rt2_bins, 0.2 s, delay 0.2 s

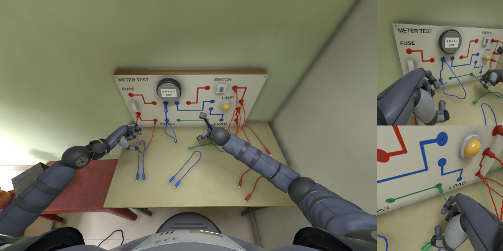R 548 -66 78, 18 55 -82, 77 -60 -23, 17, tips 17 25 106, 17 69 108, 6 43 75, -10 40 66, -21 39 59. L 450 202 192, 19 -67 -72, -97 0 -26, 17, tips 17 -24 107, 17 -69 108, 6 -43 74, -10 -40 66, -21 -39 60. Base. Head 0 52. Camera 125 0 695, 62 0 -78, 0 -100 0

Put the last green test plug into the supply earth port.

0 124 133 121 125 120 156 210 128 128 128 128 128 128 128 128 128 128 128 128 128 128 128 128 128 128 128 128 128 210 128 128 128 128 128 128 128 128 128 128 128 128 128 128 128 128 128 128 128 128
